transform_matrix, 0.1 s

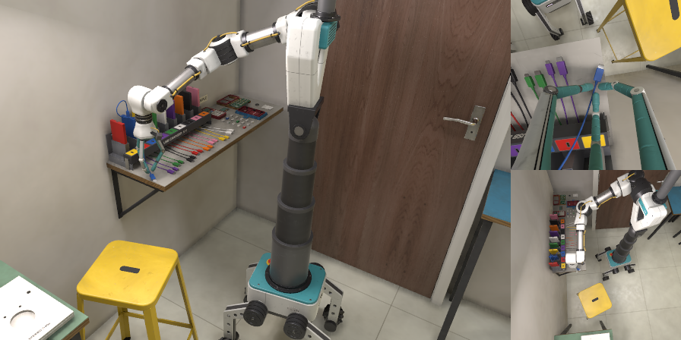R 566 106 851, 0 0 -100, 77 63 0, 13, tips 0 -13 199, 11 6 200, -11 6 199. Base. Camera -278 1327 1737, 27 -81 -52, -94 -34 4
matrix: -0.633 0.774 0.002 0.566 0.774 0.633 0.002 0.106 0.001 0.003 -1.000 0.851; gripper: 0.013; thumb: 0.000 -0.013 0.199; index: 0.011 0.006 0.200; middle: -0.011 0.006 0.199
base: 0.000 0.000 0.000

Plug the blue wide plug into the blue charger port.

matrix: -0.723 0.691 0.000 0.566 0.691 0.723 0.004 0.107 0.002 0.003 -1.000 0.840; gripper: 0.012; index: 0.011 0.006 0.199; middle: -0.011 0.007 0.199
